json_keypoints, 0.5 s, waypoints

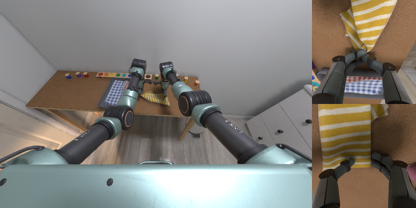R 645 -65 17, -2 -1 -100, 99 11 -2, 40, tips 0 -30 145, 12 26 146, -12 27 146. L 629 116 50, 1 10 -99, -100 7 0, 0, tips 0 3 142, 12 -5 145, -12 -5 145. Base. Head 0 56. Camera 123 -1 649, 56 0 -83, 0 -100 0
{"right": {"points": [646.8, -63.9, 136.6, 615.4, -68.2, 17.1, 674.6, -61.6, 16.1], "thumb": [0.0, -30.3, 145.3], "index": [11.5, 26.2, 146.0], "middle": [-11.5, 26.5, 146.1]}, "left": {"points": [627.9, 103.7, 169.4, 619.2, 116.9, 50.1, 639.2, 115.4, 50.1], "thumb": [0.0, 2.8, 142.2], "index": [11.5, -4.6, 145.0], "middle": [-11.5, -5.5, 145.0]}, "base": [0.0, 0.0, 0.000], "head": [-0.001, 0.979]}

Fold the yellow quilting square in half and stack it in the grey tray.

{"right": {"points": [647.1, -62.6, 131.6, 616.2, -65.8, 12.0, 674.1, -59.4, 11.1], "thumb": [0.0, -27.8, 145.3], "index": [11.5, 28.4, 147.0], "middle": [-11.5, 27.5, 146.2]}, "left": {"points": [629.6, 104.2, 168.4, 620.6, 117.4, 49.0, 640.6, 115.9, 49.0], "thumb": [0.0, -12.7, 132.5], "index": [11.5, 9.3, 137.8], "middle": [-11.5, 8.9, 137.7]}, "base": [0.0, 0.1, 0.001]}
